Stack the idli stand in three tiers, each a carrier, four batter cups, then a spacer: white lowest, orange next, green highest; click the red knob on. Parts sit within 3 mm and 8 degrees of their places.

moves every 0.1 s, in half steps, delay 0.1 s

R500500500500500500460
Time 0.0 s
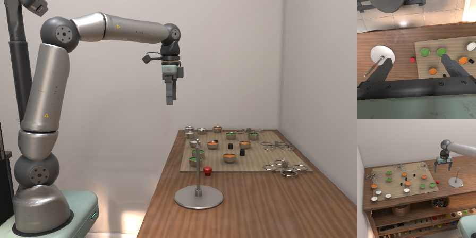C512 R494539507500600500510500600110e420483456

R501500496500504502460
R500502488500510502460
R503504474501520506462
R505504458504534511500
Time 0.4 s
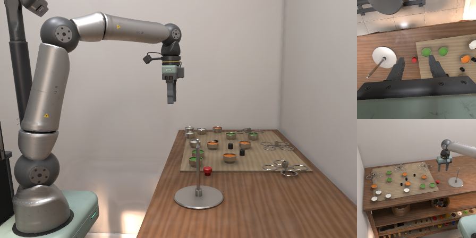C512 R494539505499600500515500599038e420483456

R509504447505546513500
R509504437505552513500
R508506432507556516500
R508508430509556516500
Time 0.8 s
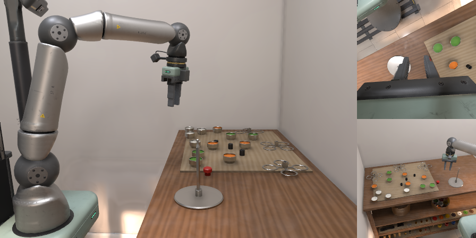C512 R496540493489599506549500587032e420482453

R510508431512556513500
R510506433512558511500
R510504433514558511500
R512506433514556509500
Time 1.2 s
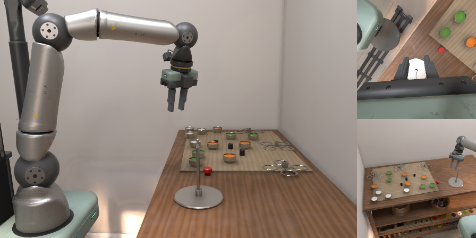C512 R498541477486597522582500557032e418482448

R512508433515556507500
R512506433517556506500
R512506431518558504500
R512506431516558501500
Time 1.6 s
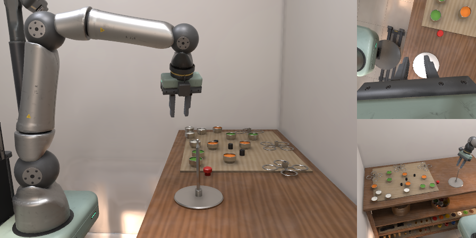C512 R501543462494592539599500516032e415481444

R512506431516556499500
R512508431517556497500
R511506437515552495500
R509504445513546495500
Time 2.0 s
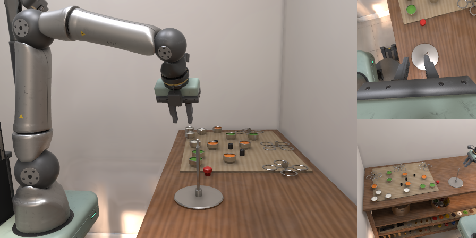C512 R504544446514586549596500472032e410480441

R509504457509536496500
R506502473505522497500
R503502486502512498500
hold
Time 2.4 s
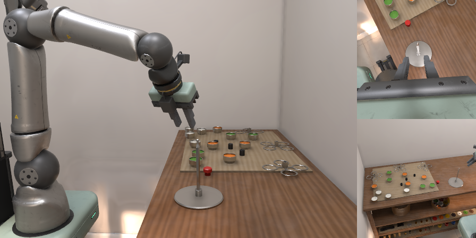C512 R505545438529582550587500450032e405480439

hold
hold
B500503504
B500510514
B500519528
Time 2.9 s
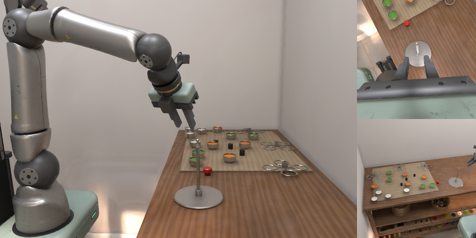C512 R505545439529582550586500450032e405480440

B501529541
B502537552
R501500502 B503543561
B506548568
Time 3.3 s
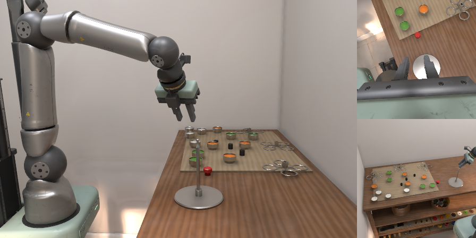C512 R506545465523582553592500460032e406480454

B509550571
R500500500 B511550572
B514547570
B516543564
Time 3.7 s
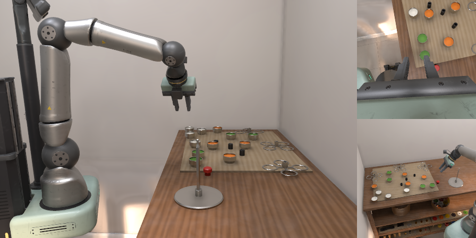C512 R504545512511582556598500481032e408480480

B515537556
B513529547
B511521535
B508513522
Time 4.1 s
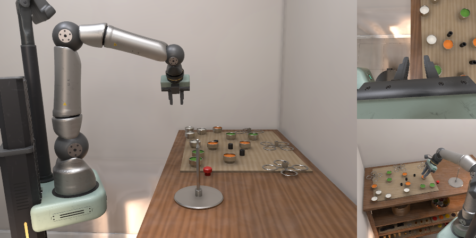C512 R498545550501582557600500499032e410480501

B503505509
hold
hold
hold
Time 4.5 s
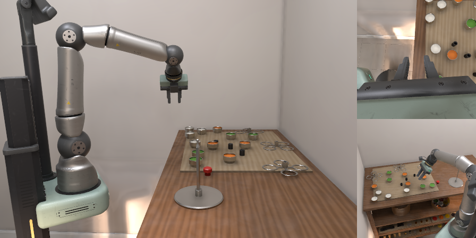C512 R496545558498582557600500503032e410480505

hold
E498500
E482500
E453500
E420500
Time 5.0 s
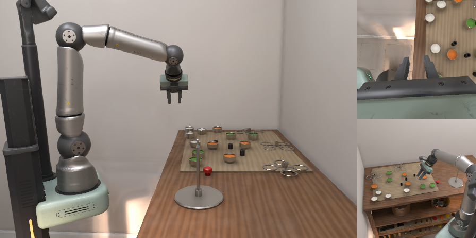C512 R496545558498582557600500503032e410480505

E394500
E383500
E390500
E415500
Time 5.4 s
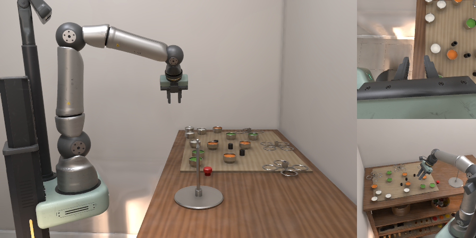C512 R496545558498582557600500503032e410480505

E449500
hold
hold
hold
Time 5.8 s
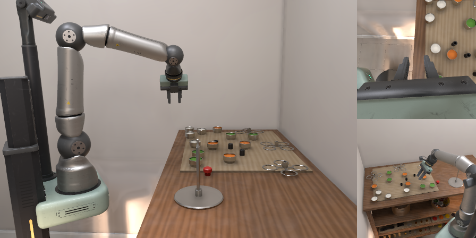C512 R496545558498582557600500503032e410480505

hold
hold
hold
R510504494500502500500
R527510485500506500500
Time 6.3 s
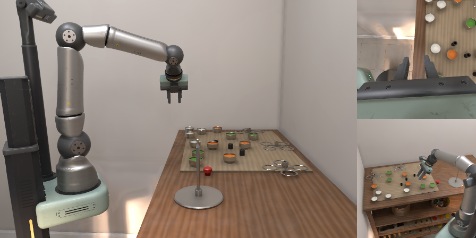C512 R496545557498582557600500503032e410480505

R549520474500514500500
R569528463502518500500
R586536453502522500500
R596540448502526500500
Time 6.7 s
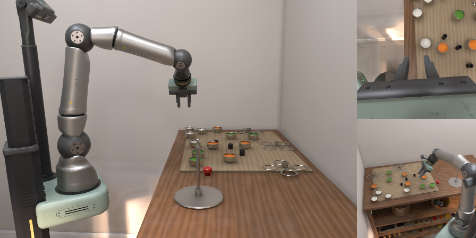C512 R509550551505581558600500492032e417480508

R600540446502526500500
R600540446500526498500
R600542446500526498500
R598540446502526498500
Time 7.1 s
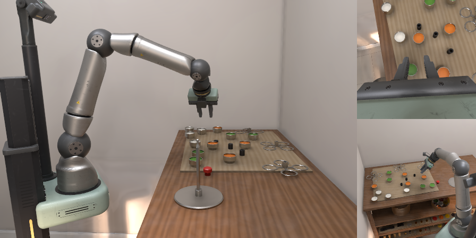C512 R531559538516581556596500472032e433485514

R600540446502526498500
R600540446500528498500
R600540446500528498500
R600540446502526498500
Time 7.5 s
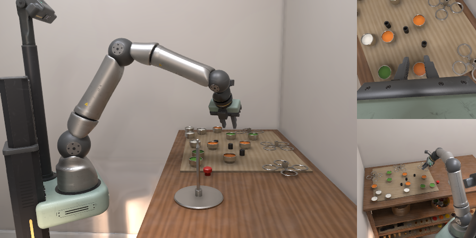C512 R553568526528580553588500453032e451493516

R600540446502526498500
R600540446500526498500
R600538446500528498500
R600538448502526498500
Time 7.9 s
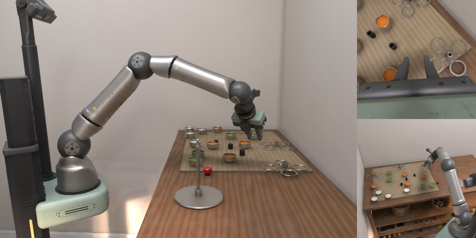C512 R576577514538580547577500437032e468505514

R590536453502524498500
R578530459500522498500
R555520472500516498500
R533512483500508498500
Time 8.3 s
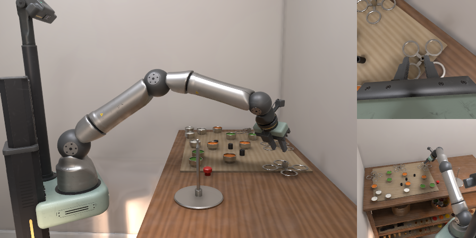C512 R595586503546579540565501424032e483523508

R514504493500504498500
hold
hold
hold
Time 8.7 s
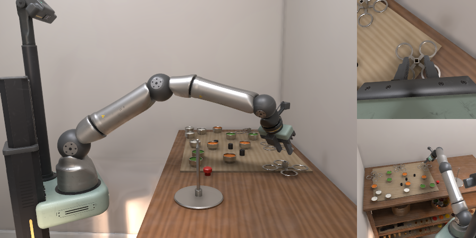C512 R597586502547579539563500423032e485525507

R506510506
R510526512500498500500
R510544512
R506552506
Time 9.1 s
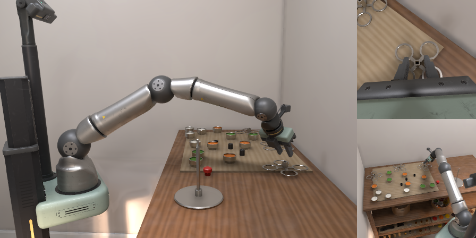C512 R598590504547579539564500423032e486527507

R502546502e510518506
R500530500
R500516502
hold
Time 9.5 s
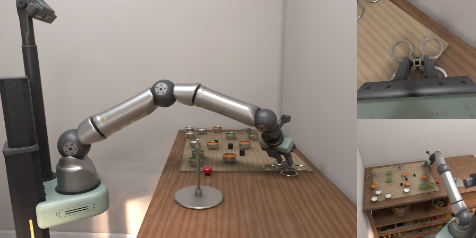C512 R599599504547579540564500423032e488530508

hold
R500498500500500500476
hold
R500500500
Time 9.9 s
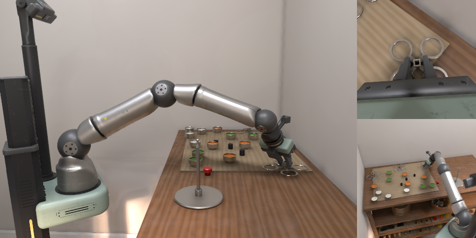C512 R599599504547579540564500423014e488531508

hold
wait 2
R500488500
R498470498
R486444487500498500500
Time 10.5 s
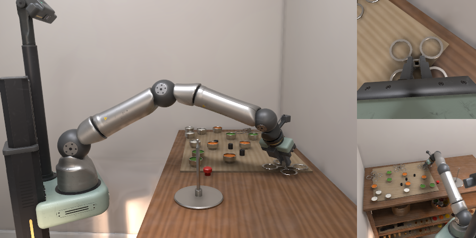C512 R599597504547579540564500423015e488530508

R471428475
R448420456500496500500
R432424443500494500500
R422428435500492500500
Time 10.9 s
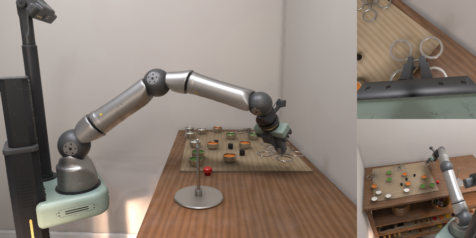C512 R590582497546579541566500425015e482521506

R420434433500492500500
R418434431500492500500e451450480
R418436431500492500500
R416440431500492502500
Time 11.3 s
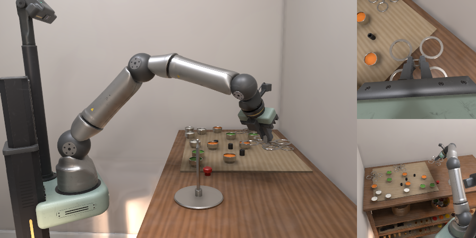C512 R572567482544579543570499429015e470507501

R415444429500492502500
R413450427500492500500
R411456425500492500500
R409466423500492502500
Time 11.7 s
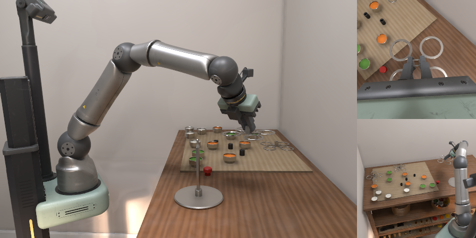C512 R553555466542579546574499433015e459498496

R407476423500492502500
R407486421500492500500
R407494421500492500500
R417502429500492500500
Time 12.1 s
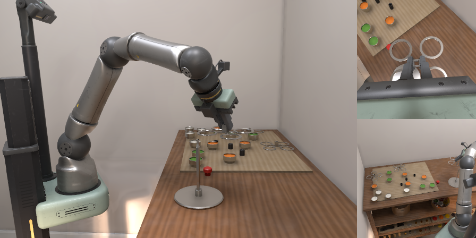C512 R532550449539579548578500437015e451494489

R428508441500494500500
R449510460
R471506475500498502500
R486504489
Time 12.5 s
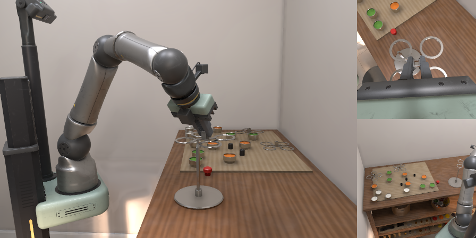C512 R518551437537579549580500440015e447493483

hold
hold
hold
R500500512500498500500
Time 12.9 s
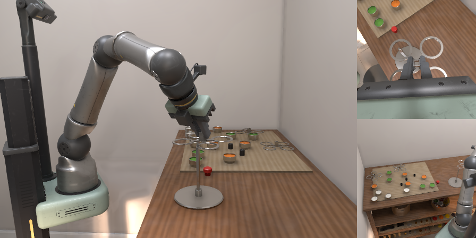C512 R517552437536579549580500441015e447493483

R497500528500496500500
R492498552500494500500
R488498566500492500500
R490500560500492500500
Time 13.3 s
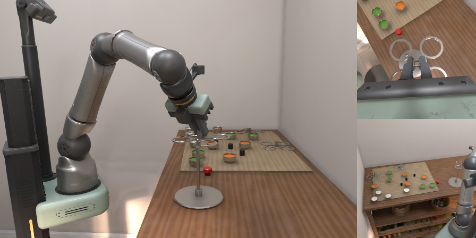C512 R516552447534579551583500444015e442489488

R492504544
R495510524500498500500
R498512508
R502516498
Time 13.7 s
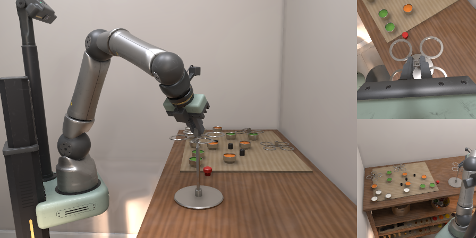C512 R514553453533579552584500446015e439488491

R500518498
R500520500
R500518500
R500510500e510502502
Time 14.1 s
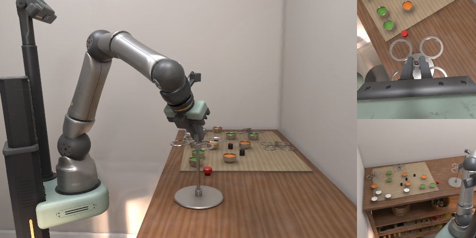C512 R515558453533579552584500446015e440488491

hold
R500500500
hold
hold
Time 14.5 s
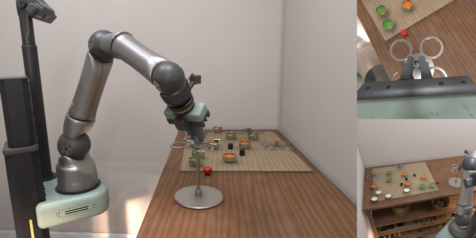C512 R515559453533579552584500446015e441488491

hold
R500502500
R500506500
R500510500
R500510500
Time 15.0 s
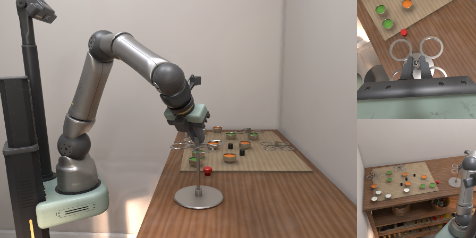C512 R515560453533579552584500446015e441488491

R500510500
R500510500
R500508500
hold
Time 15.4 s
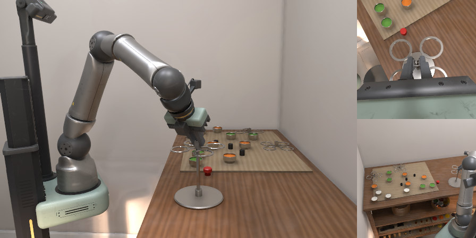C512 R515562453533579552584500446015e442489491

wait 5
R498498498
hold
hold
R500514498
R500534498
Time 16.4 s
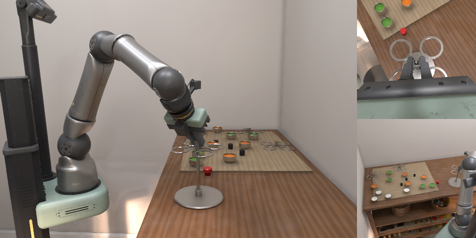C512 R515562453533579552584500446015e442489491

R500564498
R500586498500500500500
R500596498
R500592498
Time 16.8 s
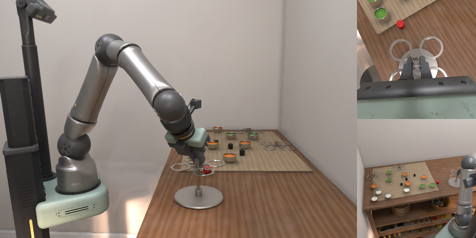C512 R515578453533579552584500446015e447492489

R500570498
R500544498
R498520498
hold
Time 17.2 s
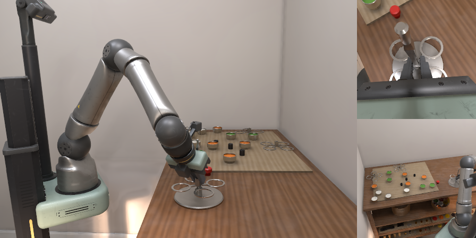C512 R515592453533579552584500446015e453496486

hold
R500506498
R500514498500500500512
R500512498
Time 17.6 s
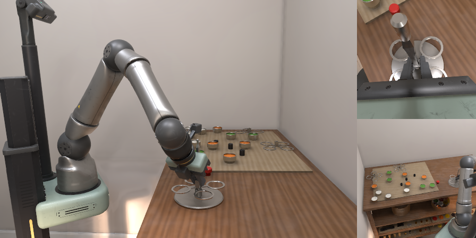C512 R515593453533579552584500446015e454496486

hold
R500498502
hold
hold
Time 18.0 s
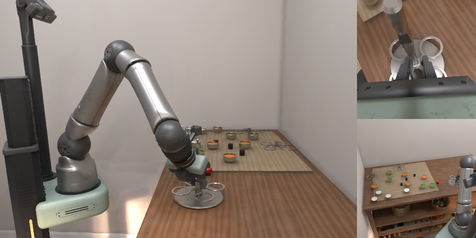C512 R515594453533579552584500446027e455497485

hold
R494492492
R485484479
R471474469
R457468468
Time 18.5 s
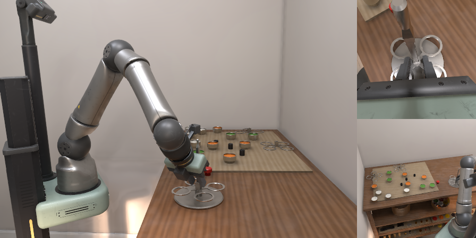C512 R513592451533579552584500446027e454496485

R440474488502498500500
R429484515502498500540
R432492552502498500540
R443496584502496500537
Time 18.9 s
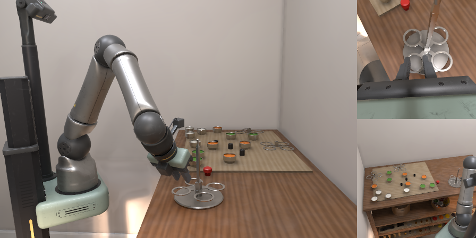C512 R501587448533578553585500447031e446492485

R460498603502496500500
R478498613502496498500
R496498620502496498500
R506498620502496500500
